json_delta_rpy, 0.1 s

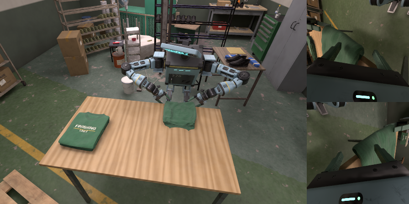R 366 -140 12, 0 71 -70, 4 70 71, 95. L 369 120 10, -2 -70 -71, 0 71 -70, 95. Base. Camera 1595 -114 1045, -75 -9 -65, -13 99 1

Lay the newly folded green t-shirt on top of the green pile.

{"right": {"position": {"x": 0.5, "y": 6.4, "z": 0.7}}, "left": {"position": {"x": 0.3, "y": -6.1, "z": 0.1}}}
